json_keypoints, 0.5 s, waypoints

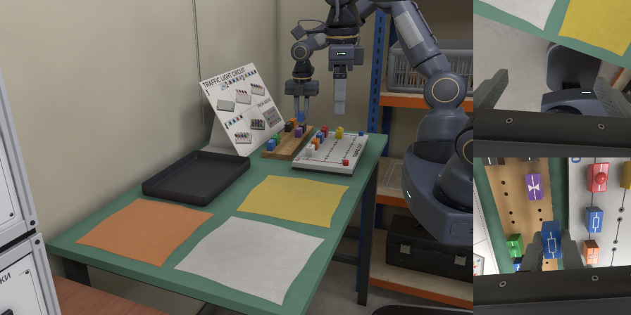R 483 -373 127, 0 0 -100, -98 19 -1, 21. L 369 210 322, 0 0 -100, 0 -100 0, 110. Base. Camera 390 1112 550, 21 -91 -37, -98 -20 -4
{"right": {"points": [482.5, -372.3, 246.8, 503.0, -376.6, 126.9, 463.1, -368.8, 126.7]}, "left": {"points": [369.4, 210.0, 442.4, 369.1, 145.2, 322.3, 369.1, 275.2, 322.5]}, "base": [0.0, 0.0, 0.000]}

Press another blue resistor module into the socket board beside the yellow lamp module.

{"right": {"points": [371.4, -342.5, 240.5, 381.7, -345.2, 120.6, 362.1, -341.0, 120.5]}, "left": {"points": [369.1, 209.8, 442.5, 369.0, 145.1, 322.4, 369.0, 275.1, 322.7]}, "base": [-0.1, 0.0, 0.000]}
